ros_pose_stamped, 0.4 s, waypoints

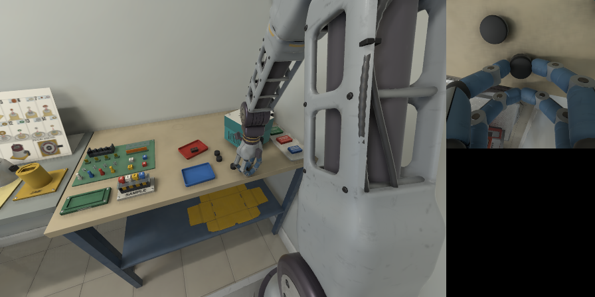R 724 -81 21, 0 0 -100, 25 -97 0, 21, tips 18 -18 146, 18 19 147, -18 6 142, -18 -5 142. Base. Head -19 39. Camera 321 162 502, 74 -26 -63, -33 -94 0
pose: {position: {x: 0.7236, y: -0.0815, z: 0.0213}, orientation: {x: 0.992, y: 0.126, z: 0.001, w: 0.002}}
gripper: {position: 0.0211}
thumb: {thumb_x: 0.0185, thumb_y: -0.0178, thumb_z: 0.1462}
index: {index_x: 0.0184, index_y: 0.0193, index_z: 0.1467}
middle: {middle_x: -0.0184, middle_y: 0.0056, middle_z: 0.1418}
ring: {ring_x: -0.0184, ring_y: -0.0055, ring_z: 0.1418}
base: {forward: 0.0000, left: 0.0000, turn_left: 0.000}
head: {pan: -0.334, tilt: 0.677}

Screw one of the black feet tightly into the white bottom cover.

pose: {position: {x: 0.7320, y: -0.0835, z: 0.1577}, orientation: {x: 0.938, y: 0.346, z: 0.000, w: 0.000}}
gripper: {position: 0.0061}
thumb: {thumb_x: 0.0185, thumb_y: 0.0006, thumb_z: 0.1385}
index: {index_x: 0.0184, index_y: -0.0076, index_z: 0.1354}
middle: {middle_x: -0.0184, middle_y: -0.0061, middle_z: 0.1361}
ring: {ring_x: -0.0184, ring_y: 0.0062, ring_z: 0.1361}
